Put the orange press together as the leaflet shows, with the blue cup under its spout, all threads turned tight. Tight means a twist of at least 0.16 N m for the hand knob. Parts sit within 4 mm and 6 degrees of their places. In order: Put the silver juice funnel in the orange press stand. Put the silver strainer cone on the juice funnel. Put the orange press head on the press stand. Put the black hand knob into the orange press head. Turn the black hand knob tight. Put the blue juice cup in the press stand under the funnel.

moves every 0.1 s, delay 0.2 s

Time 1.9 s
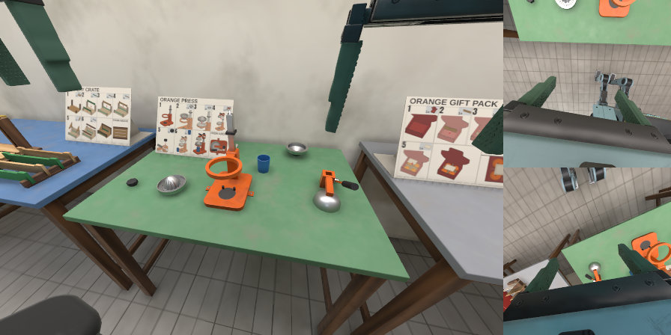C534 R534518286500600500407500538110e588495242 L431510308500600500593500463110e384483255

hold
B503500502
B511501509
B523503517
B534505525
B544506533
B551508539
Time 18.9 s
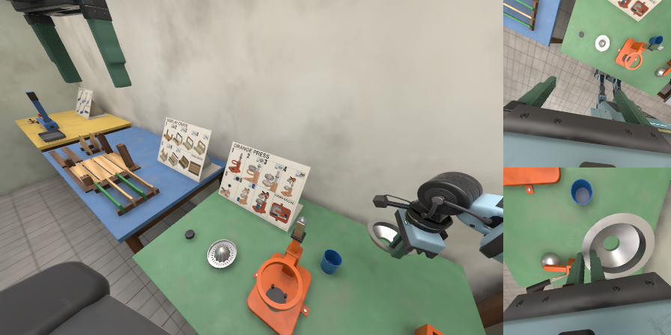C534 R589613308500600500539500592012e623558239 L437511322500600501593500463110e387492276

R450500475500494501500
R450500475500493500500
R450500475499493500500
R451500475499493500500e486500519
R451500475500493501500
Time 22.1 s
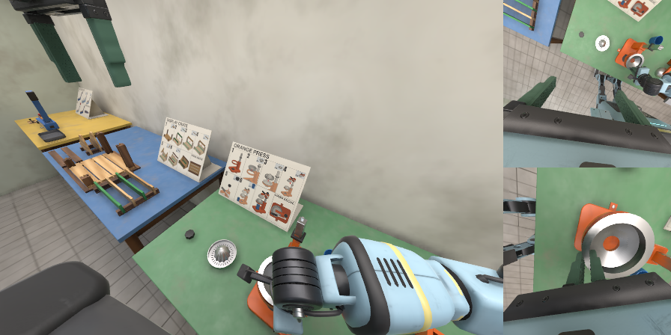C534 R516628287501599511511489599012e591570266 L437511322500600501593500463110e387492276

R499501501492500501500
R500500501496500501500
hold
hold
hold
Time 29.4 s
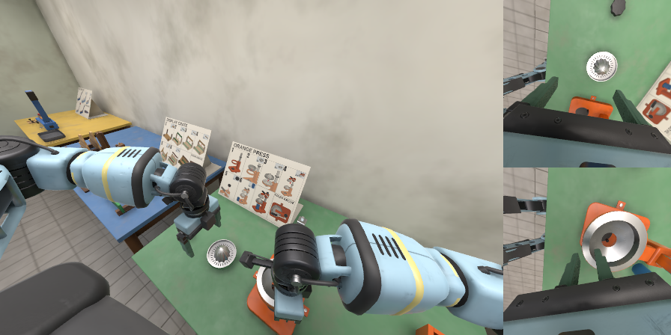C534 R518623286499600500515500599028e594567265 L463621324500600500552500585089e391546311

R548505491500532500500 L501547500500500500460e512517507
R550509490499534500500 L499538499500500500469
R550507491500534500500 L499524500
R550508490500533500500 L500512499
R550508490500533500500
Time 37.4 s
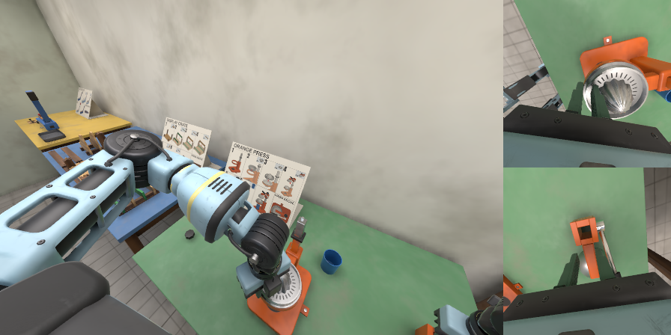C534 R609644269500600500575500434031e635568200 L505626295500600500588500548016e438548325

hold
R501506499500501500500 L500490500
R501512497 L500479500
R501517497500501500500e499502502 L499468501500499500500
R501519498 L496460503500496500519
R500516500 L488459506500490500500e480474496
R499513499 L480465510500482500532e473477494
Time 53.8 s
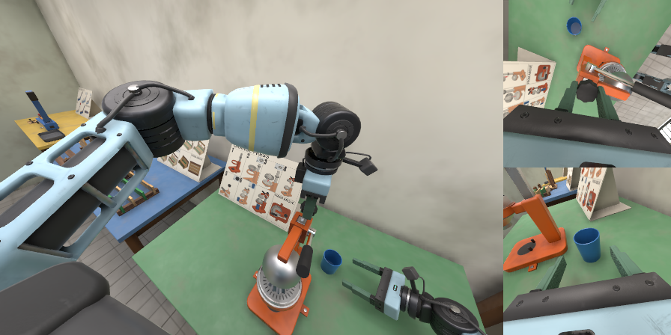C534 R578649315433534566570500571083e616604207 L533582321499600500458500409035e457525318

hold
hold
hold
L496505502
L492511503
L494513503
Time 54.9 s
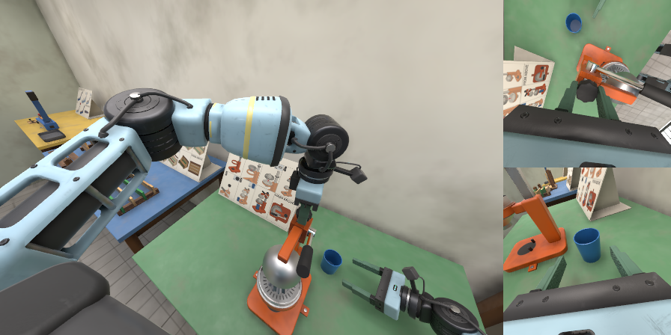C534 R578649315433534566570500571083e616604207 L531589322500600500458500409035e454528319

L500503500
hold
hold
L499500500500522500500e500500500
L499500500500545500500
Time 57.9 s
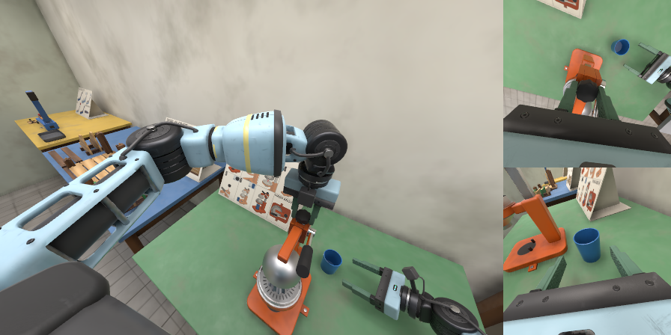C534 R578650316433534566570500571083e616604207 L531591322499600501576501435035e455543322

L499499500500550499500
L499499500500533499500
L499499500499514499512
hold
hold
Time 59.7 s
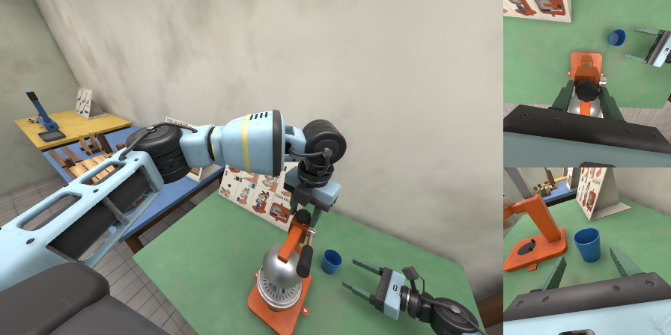C534 R578650316433534566570500571083e616604208 L531591323500600501585500447047e454542322

L500499500500445501500
L500500500500445500500
L500500500500445500500
L500500500499445500500e498495500
L500500500499445500500
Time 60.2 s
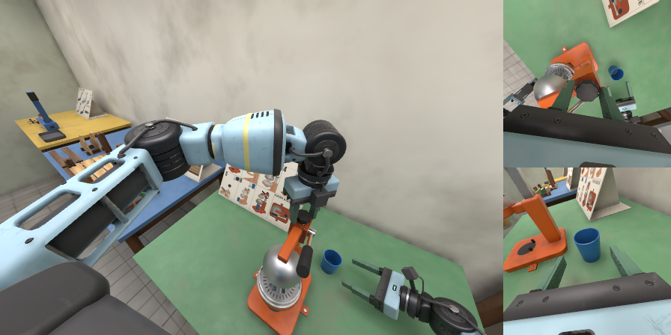C534 R578650316433534566570500571083e616604208 L531592323500600500593500537047e454541322

L500500500499445501500
L500499500500445500500
L500500499500445500500
L500500500499445501500e499494499
L500500500499446501500
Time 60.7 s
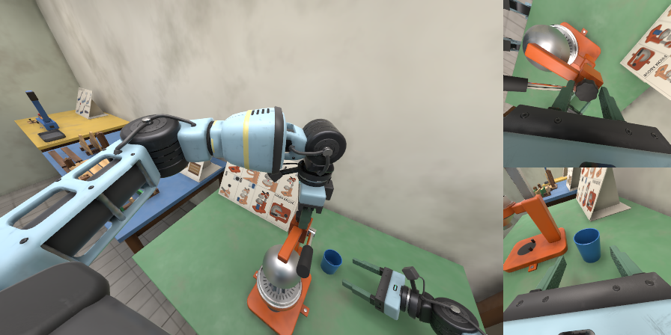C534 R578649315433534566570500571083e616604207 L531591322500600500514500599047e454538322

L501500500500446500500
L500500500500445500500
L500500500499445501500e500492498
L500500500499445501500
L500500500500448500500
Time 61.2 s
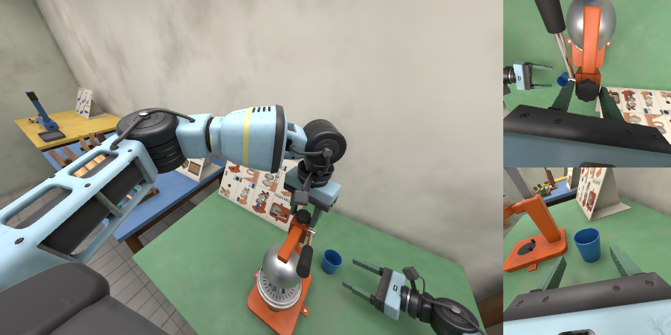C534 R578649315433534566570500571083e616604207 L531591322500600500422500562047e454535321

L500500500500462500500
L500499500500478500500
L500500500500490500500
hold
L500500500
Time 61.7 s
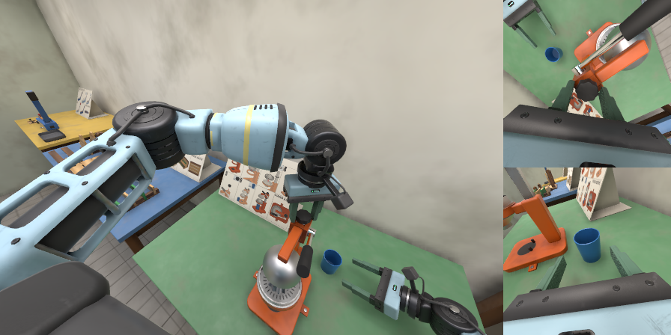C534 R578650316433534566570500571083e616604207 L531591322500600500401500486047e454533321

L500500500500500500460
L500500500500500500460
L500500500499500500460
hold
hold
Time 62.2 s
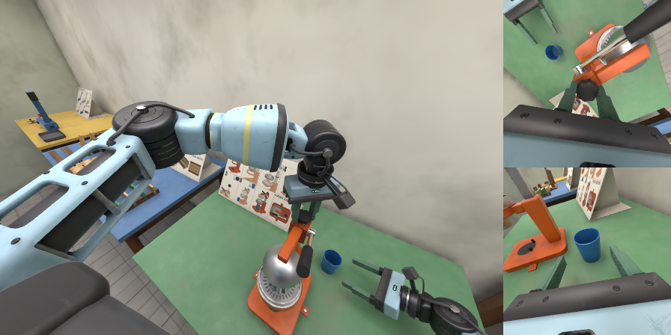C534 R578650316433534566570500571083e616604207 L531591322500600500401500485035e454533321

hold
L500500500500524500500
L500500500500547500500
L500500500501554500500
L500500500501554499500
L500500500501555499500e499503501
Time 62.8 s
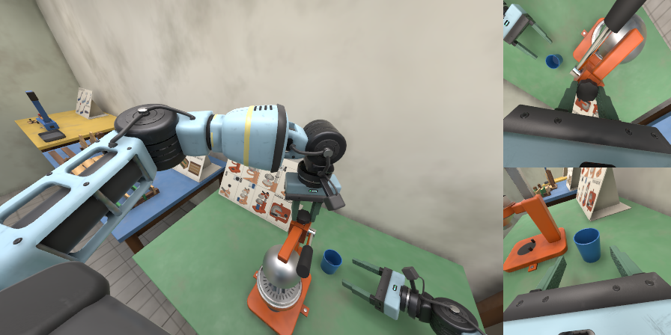C534 R578650316433534566570500571083e616604207 L531591322500600500405500530035e454535321

L500500500501555499500
L500500500501555499500
L499500500501555498500
L499500500501555498500
L499499500500555498500
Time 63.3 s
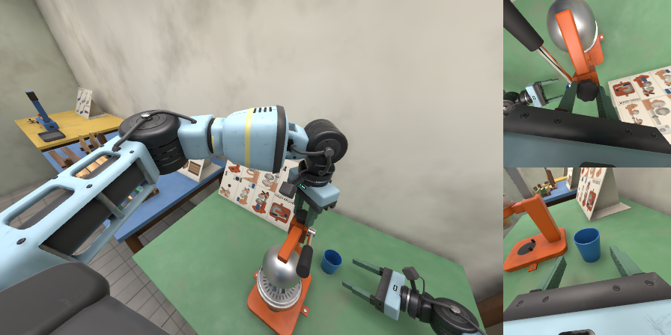C534 R578649315433534566570500571083e616604207 L531591322499600500477500597035e455537322

L499499500500555499500
L500499500500555498500e498501500
L500499500500555498500
L499499501500555498500
L499499501500555498500
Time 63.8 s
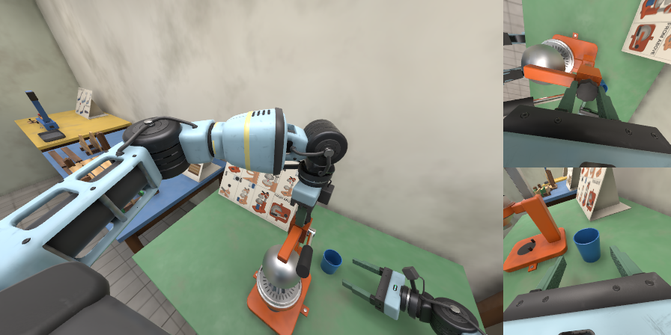C534 R578650316433534566570500571083e616604207 L531591322499600500565501576035e455540322

L499499501500555498500
L500499501500555498500
L500499501500555498500
L500499501500555498500
L500499501500555498500
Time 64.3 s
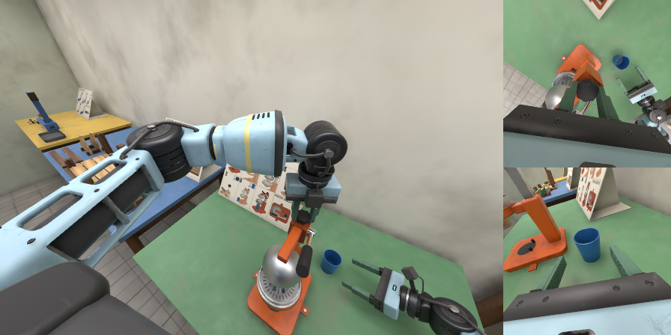C534 R578650316433534566570500571083e616604208 L531592322498600500596502471035e455543322

L500499501500555498500
L500499501499552498500
L500499501499537498500
L500499501499521498512
L500499500499509498500
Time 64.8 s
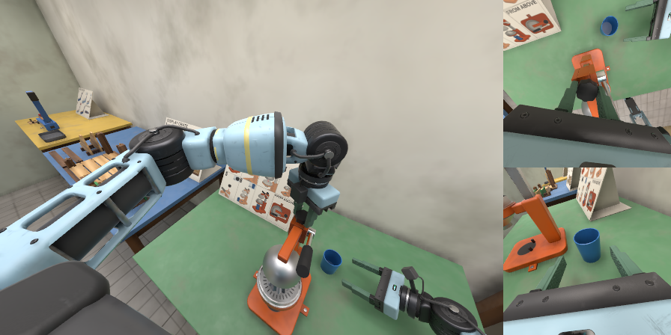C534 R578650316433534566570500571083e616604208 L531592323498600501535501406035e455544323

hold
hold
hold
L500500500
Le500496500
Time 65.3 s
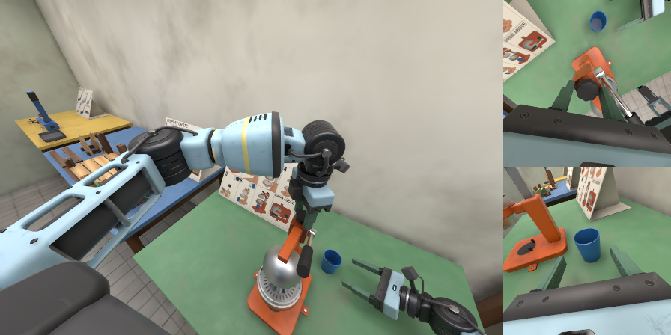C534 R578650316433534566570500571083e616604208 L531592323500600500516500401047e454545323

hold
hold
L500500500500477501500
L500500500499454501500
L500500500499446500500
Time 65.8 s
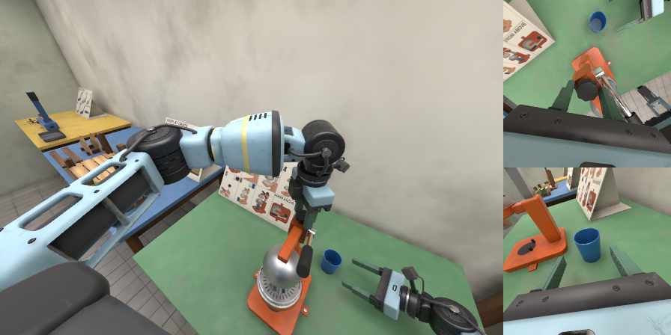C534 R578650316433534566570500571083e616604207 L531591322500600500521500402047e454544323

L500500500500445500500
L500500500500445501500
L500500500499445501500e500493499
L500500500499445500500
L500500500500445500500
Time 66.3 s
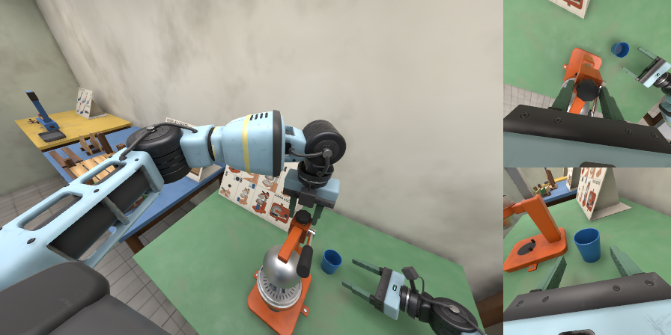C534 R578650316433534566570500571083e616604208 L531592322500600500597500477047e455542322

L500500500499445500500
L500499500499445500500
L500500500499445501500
L500501500500445501500
L500500500500445500500
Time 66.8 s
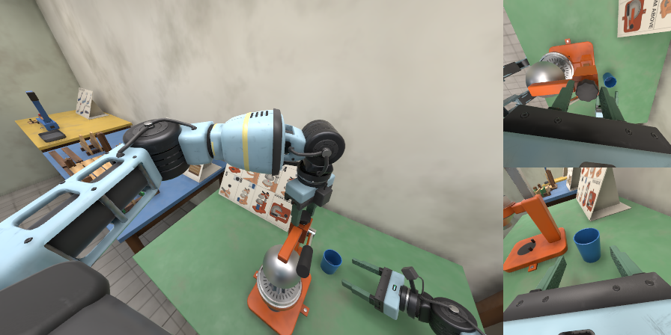C534 R578650316433534566570500571083e616604208 L531592323500600500569500573047e454540322

L500500500500446500500e500492499
L500500500499445500500
L500499500499445500500
L500500500499445501500
L500500500499445501500
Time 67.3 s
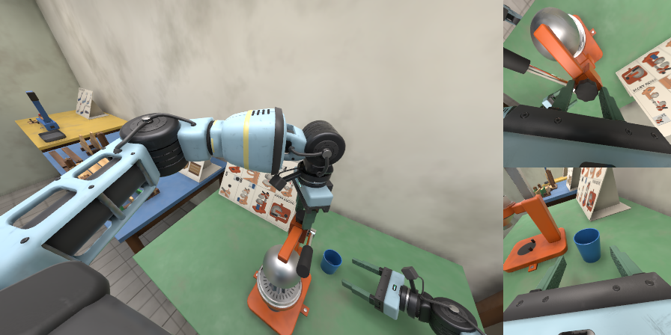C534 R578650316433534566570500571083e616604208 L531592323500600500472500596047e454538322

L500500500500445501500
L500500500500445501500
L500500499500445500500e500492499
L500500500500448500500
L500500500499462500500
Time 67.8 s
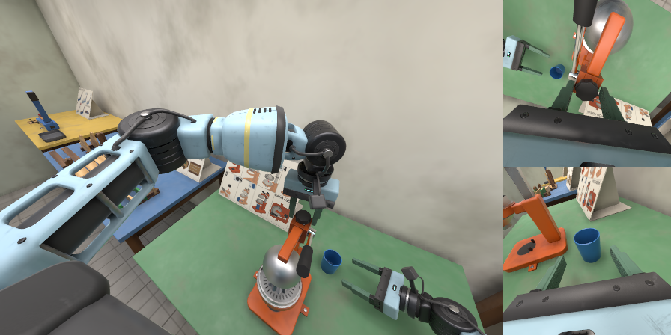C534 R578650316433534566570500571083e616604208 L531592323500600500406500533047e454536322

L501498500499478500500
L500500500500490500500
hold
hold
L500501500500501500460
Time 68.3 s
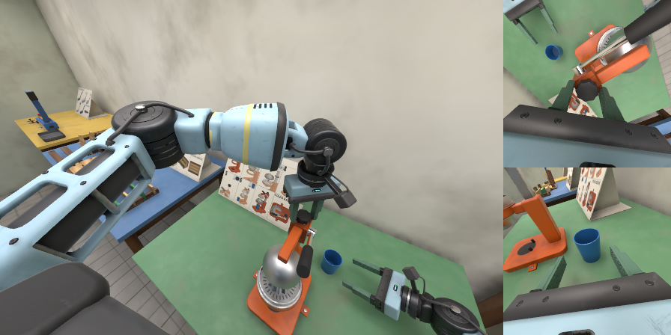C534 R578649315433534566570500571083e616604207 L531591322500600500401500484047e454533321

L500501500500501500460
L500500500500500500460
hold
hold
hold
hold
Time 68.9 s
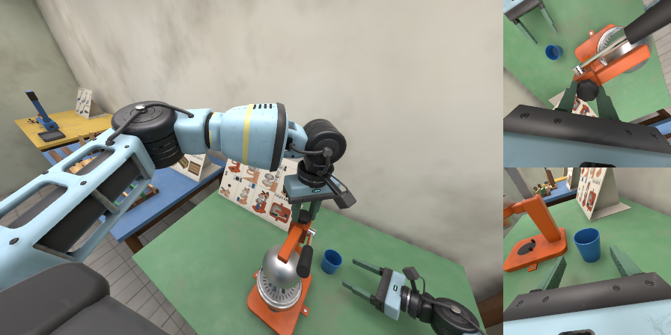C534 R578649315433534566570500571083e616604207 L531591322500600500401500484035e454533321

hold
L500500500500523500500
L500500500500547500500
L500500500501555500500
L500500500501555499500e501502500
L500500500501555499500
L500500500501555499500
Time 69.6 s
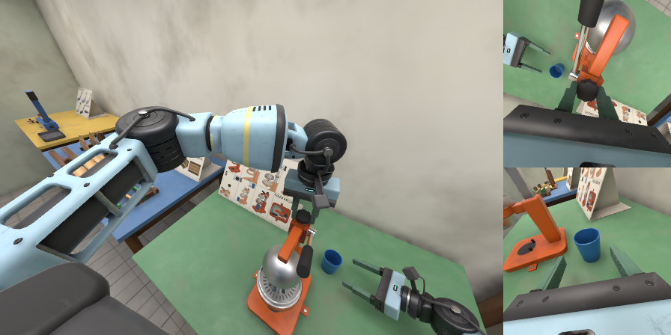C534 R578650316433534566570500571083e616604207 L531591322500600500418500557035e454536321

L500500500501554499500
L500499500501555499500
L500499500501555499500
L500499500501555499500
L500499500501555498500
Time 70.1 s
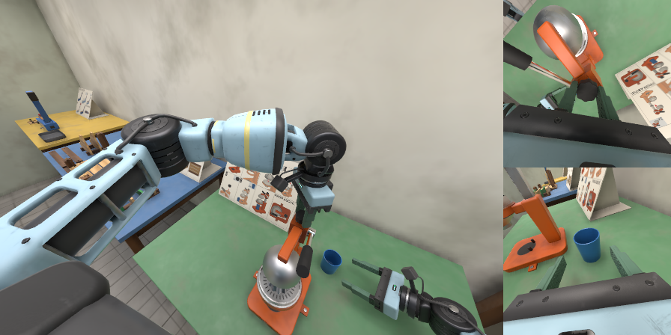C534 R578650316433534566570500571083e616604208 L531592322499600499497500600035e454538322

L500499500501555498500
L500499500501555498500
L500499500501555498500
L500499500501555498500e497500501
L500499500500555498500
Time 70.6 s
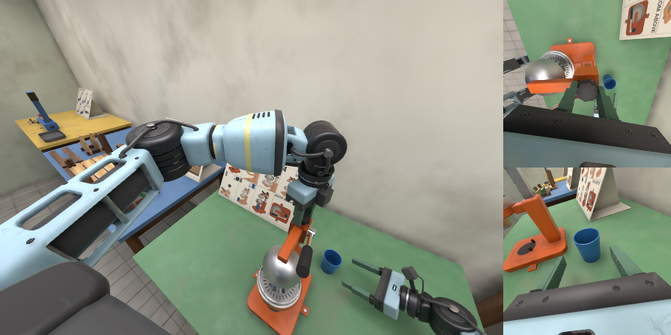C534 R578650316433534566570500571083e616604208 L531592322498600500590502544035e455542322

L500499500500555498500
L500499500500555497500
L500499500500555497500
L500499500499555498500
L500499500499555499500
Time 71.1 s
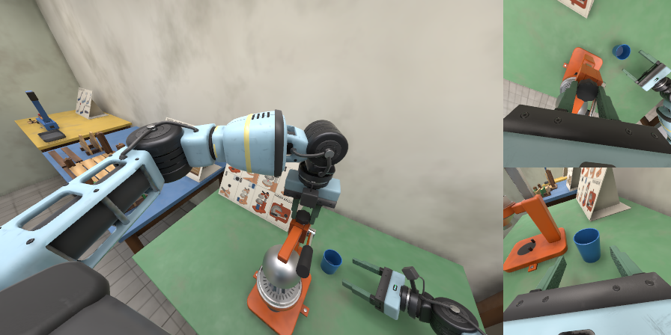C534 R578650316433534566570500571083e616604207 L531591322499600501588502453035e455542322

L499499500499552499500
L499499500499538499500
L499499500499521499512
L499499500499509499500
hold
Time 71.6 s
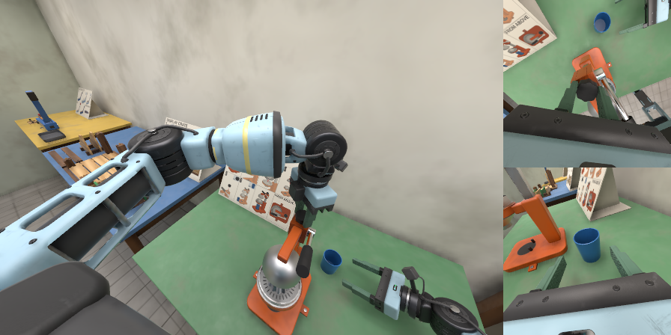C534 R578650316433534566570500571083e616604207 L531591322499600501519501402035e455544323

hold
hold
hold
hold
L501500500
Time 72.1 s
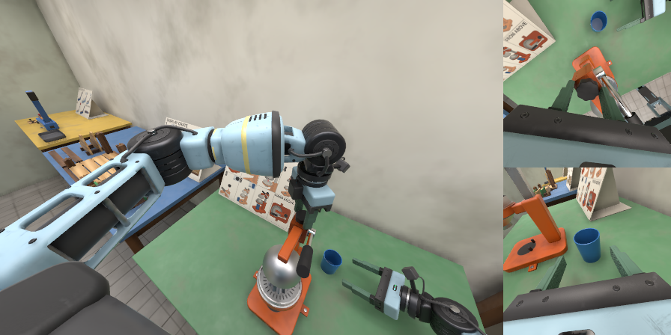C534 R578650316433534566570500571083e616604207 L531591322500600500517500401047e454544323

hold
hold
hold
L500500500500477500500e500496500
L500500500500453501500
L500500500499445501500
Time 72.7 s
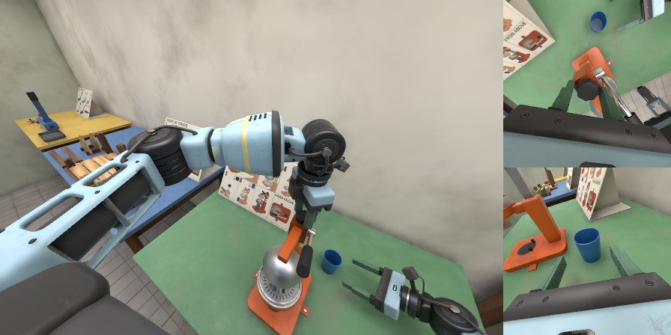C534 R578650316433534566570500571083e616604207 L531591322500600500517500401047e454544323

L500500500499445500500
L500500500500445500500
L500500500500446500500e500493499
L500500500499446500500
L500500500499445500500
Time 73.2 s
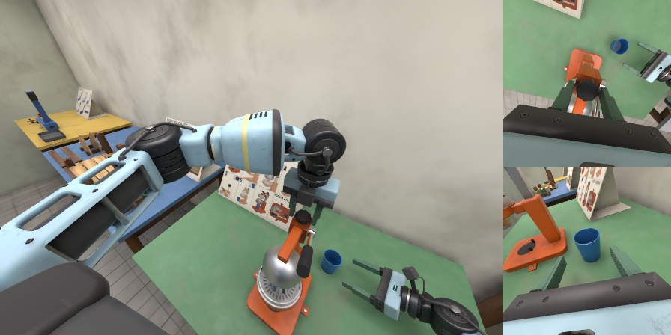C534 R578649315433534566570500571083e616604207 L531591322500600500595500468047e454542322

L500501500499445501500
L500500500499445501500
L500500500500445500500
L500500500500445500500
L500500500499445500500e500492499
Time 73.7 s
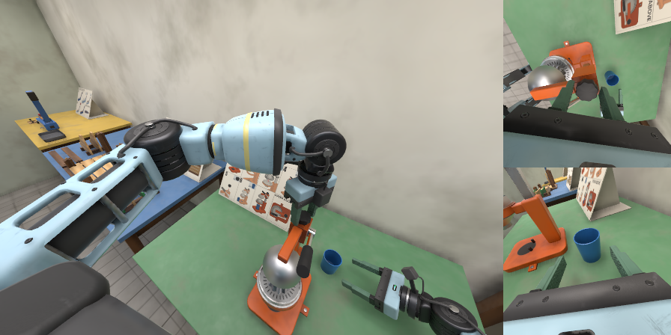C534 R578650316433534566570500571083e616604207 L531591323500600500582500558047e455541322

L500500500499445500500
L500499500500445501500
L500500499499445501500
L500500500499445500500
L500500500500445500500
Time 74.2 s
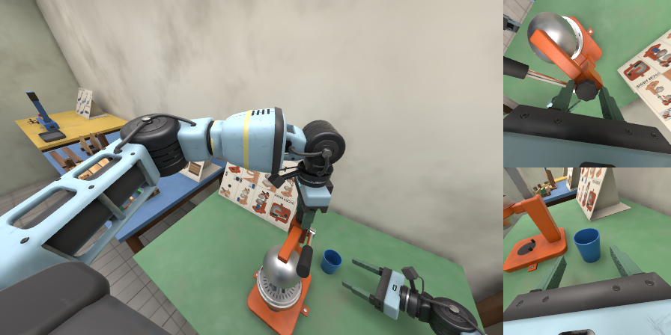C534 R578650316433534566570500571083e616604208 L531592323500600500481500598047e454538322

L500500500500445501500
L500500500499445501500
L500500500499445500500e500493499
L500500500500448500500
L500500500500462501500
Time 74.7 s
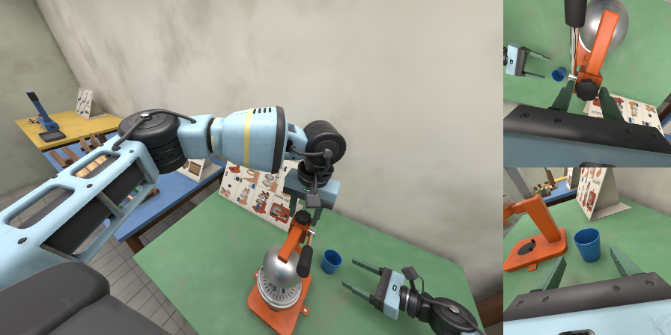C534 R578650316433534566570500571083e616604208 L531592323500600500409500542047e454536322

L500499500499478501500
L500500500500490500500
hold
hold
L500500500500501500460
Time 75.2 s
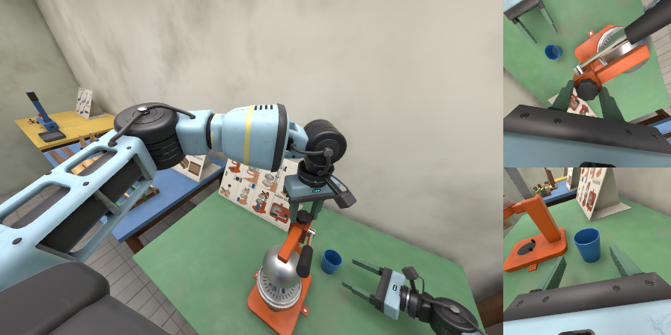C534 R578650316433534566570500571083e616604207 L531591322500600500402500483047e454533321

L500500500500501500460
L500500500500500500460
hold
hold
hold
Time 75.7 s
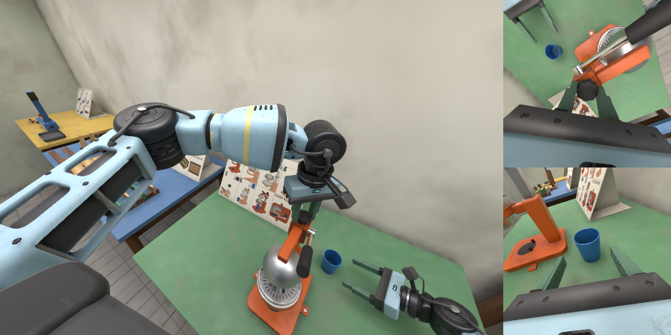C534 R578650316433534566570500571083e616604207 L531591322500600500401500483035e454533321

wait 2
L500500500500523500500
L500500500500546500500
L500500500500554499500
L500500500500554499500
L500500500501554499500e499503501
L500500500501554499500
